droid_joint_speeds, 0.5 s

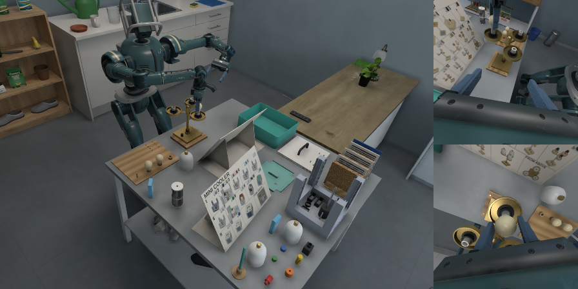R joints 101 7 -91 65 100 -95 -158, 526 -5 269, -2 -1 -100, 59 -81 0, 49. L joints 67 86 -59 111 -41 68 -62, 394 263 309, 14 -81 -57, -99 -17 0, 99. Torso joints 367. Base. Camera 1527 -1063 1193, -48 61 -63, 74 67 8

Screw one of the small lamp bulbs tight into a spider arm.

[0.03, 0.00, -0.06, 0.00, 0.06, 0.04, 0.27, 0.66, 0.00, 0.00, 0.00, 0.00, 0.00, 0.00, 0.00, 0.10, 0.000, 0.000, 0.000, 0.000]
